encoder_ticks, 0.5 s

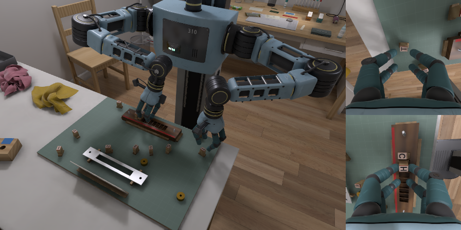R joints 97 16 -103 116 83 -91 -79, 359 -33 57, 16 -21 -96, -99 0 -17, 16, tips 19 -15 131, 19 16 131, -19 14 131, -19 -14 130. L joints 92 68 -98 128 -93 85 -42, 377 232 63, 0 0 -100, -21 -98 0, 24, tips 19 20 131, 19 -20 131, -19 -20 131, -19 20 131. Torso joints 625. Base. Camera 915 352 659, -67 -32 -66, -46 89 4
3149,2229,872,3369,2997,1018,1148,16,19,-15,131,19,16,131,-19,14,131,-19,-14,130,3096,2818,933,3504,986,3014,1571,24,19,20,131,19,-20,131,-19,-20,131,-19,20,131,625,0,0,2048

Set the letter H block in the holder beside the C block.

3121,2326,899,3395,3012,1091,1078,13,19,-14,131,19,14,130,-19,13,131,-19,-14,130,3096,2817,933,3504,986,3015,1571,24,19,20,130,19,-21,131,-19,-21,131,-19,21,131,625,0,0,2048
